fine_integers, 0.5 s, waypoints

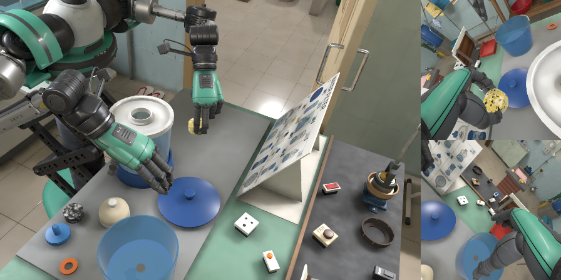R 528 -379 269, 2 1 -100, 97 26 3, 96, tips 15 -12 123, 21 106 124, 4 106 125, -13 107 122, -28 104 102. L 533 -115 223, 1 -1 -100, -55 84 -1, 41, tips 15 -18 124, 24 -75 126, 6 -74 125, -10 -42 56, -22 -42 51. Base. Camera 812 -761 800, -26 70 -67, 90 42 9
52759,-37944,26937,19051,24787,326,9600,1504,-1208,12306,2110,10568,12423,397,10635,12531,-1253,10673,12161,-2814,10440,10221,53295,-11550,22254,-8938,30060,-169,4139,1482,-1839,12441,2360,-7516,12551,615,-7441,12494,-1031,-4177,5617,-2195,-4237,5111,0,0,0

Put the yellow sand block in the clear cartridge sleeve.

52726,-37913,26976,19045,24765,331,9600,1492,-1200,12307,2112,10562,12425,393,10631,12533,-1256,10666,12164,-2815,10434,10224,41530,-14974,26315,-9019,30051,-103,2663,1587,-3313,12169,2266,-6722,12436,615,-6756,12313,-1018,-4361,5530,-2116,-4109,5228,3,13,4
